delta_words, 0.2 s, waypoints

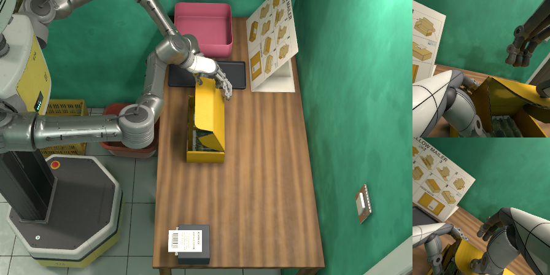R 60 1372 1078, 14 99 0, 99 -14 0, 46, tips 14 20 134, 25 82 136, 7 82 136, -11 82 132. L 81 1489 1094, 0 53 -85, -100 0 0, 104, tips 9 10 133, 25 -112 135, 7 -113 135, -12 -113 132. Base. Camera 2418, 3 85 52, 100 -4 0

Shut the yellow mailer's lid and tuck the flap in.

R left 3 down 9 open 1t500499500i500500500r500500500 L down 1 near 4 tipaway 0t500500500i500500500m500500500r500501500 B500500500
